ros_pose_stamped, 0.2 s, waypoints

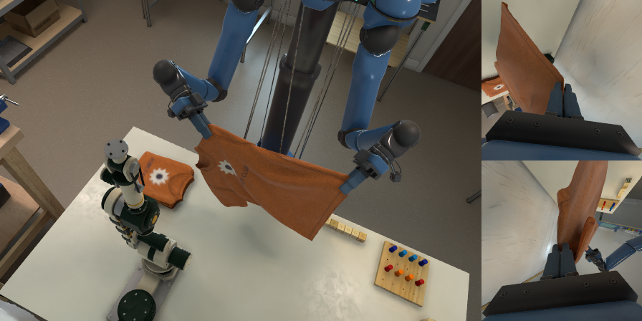R 516 -156 1272, 45 83 -33, -85 29 -45, 6. L 525 262 1263, 73 -46 -51, 64 22 73, 7. Base. Camera 1089 83 2103, -53 -12 -84, -36 93 9
right_pose: {position: {x: 0.5161, y: -0.1557, z: 1.2719}, orientation: {x: -0.574, y: 0.579, z: 0.164, w: 0.555}}
right_gripper: {position: 0.0062}
left_pose: {position: {x: 0.5251, y: 0.2622, z: 1.2626}, orientation: {x: 0.614, y: 0.613, z: 0.113, w: 0.484}}
left_gripper: {position: 0.0071}
base: {forward: 0.0000, left: 0.0000, turn_left: 0.000}

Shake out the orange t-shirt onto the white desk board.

right_pose: {position: {x: 0.5160, y: -0.1558, z: 1.2721}, orientation: {x: -0.574, y: 0.579, z: 0.164, w: 0.555}}
right_gripper: {position: 0.0000}
left_pose: {position: {x: 0.5249, y: 0.2621, z: 1.2628}, orientation: {x: 0.614, y: 0.613, z: 0.113, w: 0.484}}
base: {forward: -0.0001, left: 0.0000, turn_left: 0.000}
